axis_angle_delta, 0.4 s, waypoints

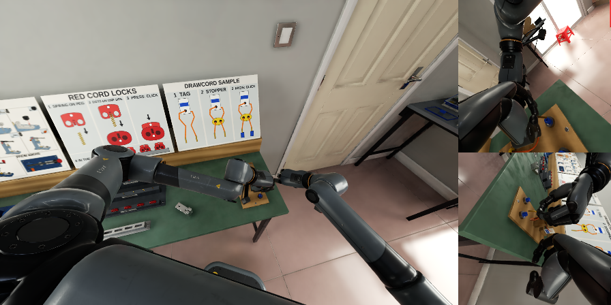R 548 -134 847, 57 -2 -82, 3 100 0, 6, tips 18 31 108, 25 62 109, 6 44 74, -13 41 66. L 463 -35 857, 12 -1 -99, -47 88 -7, 0, tips 17 -38 108, 24 -49 109, 6 -44 67, -13 -41 60. Base. Head 15 49. Camera 126 20 1456, 64 17 -75, 26 -97 0

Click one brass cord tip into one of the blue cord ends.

right position: 0.0 0.0 0.0; gripper: 0.5; thumb: 0.0 0.0 0.0; index: 0.0 -0.1 0.0; middle: 0.0 0.0 0.0; ring: 0.0 0.0 0.0
left position: 0.6 0.3 -0.5; thumb: 0.1 -0.3 -0.2; index: 0.0 0.3 -0.2; middle: 0.0 0.0 0.0; ring: 0.0 0.0 0.0
base: 0.0 0.0 0.0
